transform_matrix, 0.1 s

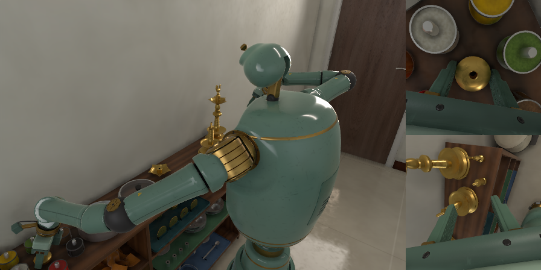R 358 -482 1076, 50 -2 -86, -81 -37 -46, 56. L 549 591 818, 22 25 -94, 72 -69 -2, 53. Base. Camera -266 792 1621, 54 -71 -45, -79 -61 2
right matrix: 0.309 -0.806 0.505 0.358 -0.929 -0.369 -0.020 -0.482 0.203 -0.463 -0.863 1.076; gripper: 0.056
left matrix: 0.657 0.722 0.217 0.549 0.676 -0.692 0.254 0.591 0.334 -0.021 -0.942 0.818; gripper: 0.053
base: 0.000 0.000 0.000

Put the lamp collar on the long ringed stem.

right matrix: 0.309 -0.806 0.505 0.358 -0.929 -0.369 -0.020 -0.482 0.202 -0.463 -0.863 1.076
left matrix: 0.656 0.723 0.219 0.550 0.676 -0.691 0.255 0.591 0.335 -0.019 -0.942 0.830; gripper: 0.043
